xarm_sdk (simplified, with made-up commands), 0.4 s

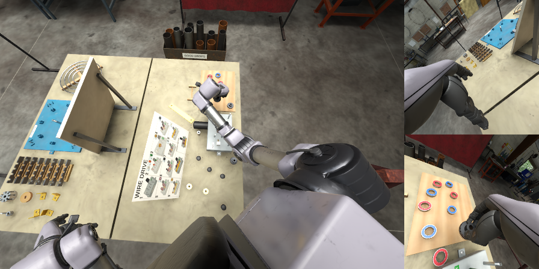R 495 -415 143, 0 0 -100, 14 -99 0, 15, tips 15 32 124, 22 61 126, 5 62 124, -12 43 56, -28 40 51. L 380 393 288, 0 0 -100, -78 -63 0, 96, tips 15 12 123, 26 -105 124, 5 -106 125, -16 -106 122, -40 -102 103. Base. Camera 199 -35 842, 24 -21 -95, -66 -75 0
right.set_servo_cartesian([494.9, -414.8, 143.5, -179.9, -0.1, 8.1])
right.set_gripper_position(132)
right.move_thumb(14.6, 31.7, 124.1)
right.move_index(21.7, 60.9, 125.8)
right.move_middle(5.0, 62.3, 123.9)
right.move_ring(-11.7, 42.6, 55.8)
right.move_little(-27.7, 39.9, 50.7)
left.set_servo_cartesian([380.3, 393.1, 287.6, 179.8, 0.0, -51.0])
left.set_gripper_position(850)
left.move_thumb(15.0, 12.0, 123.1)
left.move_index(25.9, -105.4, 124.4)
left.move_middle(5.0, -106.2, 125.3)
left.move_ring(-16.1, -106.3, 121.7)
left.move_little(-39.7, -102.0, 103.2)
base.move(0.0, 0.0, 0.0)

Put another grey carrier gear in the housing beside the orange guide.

right.set_servo_cartesian([494.2, -414.0, 143.4, -180.0, -0.2, 8.1])
right.set_gripper_position(0)
right.move_thumb(17.5, 49.0, 118.5)
right.move_index(20.7, 48.6, 121.7)
right.move_middle(5.0, 56.6, 121.4)
right.move_ring(-11.5, 41.9, 56.5)
right.move_little(-27.3, 39.1, 51.4)
left.set_servo_cartesian([379.8, 393.5, 287.3, 179.7, 0.0, -51.1])
base.move(-72.2, 71.6, -0.1)
